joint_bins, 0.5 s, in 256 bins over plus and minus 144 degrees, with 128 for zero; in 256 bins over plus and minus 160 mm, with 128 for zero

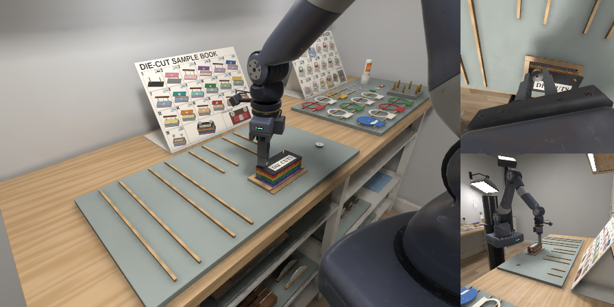R joints -16 36 99 0 44 -33, 449 115 79, 0 0 -100, 75 -66 0, 24. Torso joints 499. Base. Camera -64 402 428, 81 -31 -50, -37 -93 -2

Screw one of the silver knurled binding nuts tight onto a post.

128 128 128 128 128 182 40 128 128 128 128
